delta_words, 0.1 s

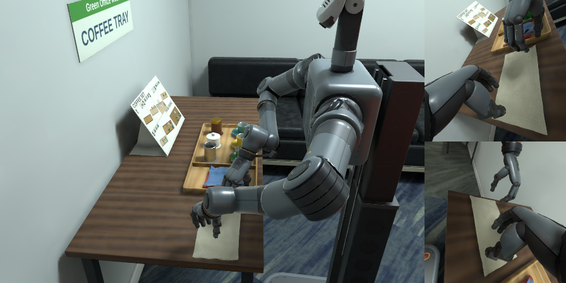R 82 776 988, 3 100 -3, -73 0 -68, 46, tips 16 16 123, 26 78 125, 6 78 125, -15 78 121. L -20 777 826, 5 100 2, 48 -1 -88, 46, tips 17 -15 124, 26 -77 125, 6 -78 125, -15 -78 121. Base. Camera 868, -1 49 87, 100 2 0

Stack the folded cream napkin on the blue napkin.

R left 1 down 1 near 8 ccw 7 open 1t500500500i500500500m500500500r500500500 L left 7 down 1 away 7 cw 7 open 1t500500500i500500500m500500500r500500500
